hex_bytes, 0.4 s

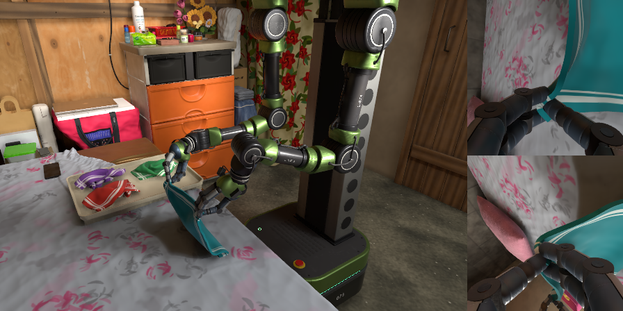R -223 538 989, -22 54 -82, 55 76 35, 0, tips 0 -5 145, 12 2 147, -12 4 147. L -97 538 789, -77 62 -18, 54 77 34, 0, tips 0 6 145, 12 -4 147, -12 -2 147. Base. Camera 1192, 0 41 91, 100 0 0

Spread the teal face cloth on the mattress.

8EA7C094C7B2803833FFF8008008008008008008008008007997CF98678B8037E0FFF800800800800800800800800800800800800
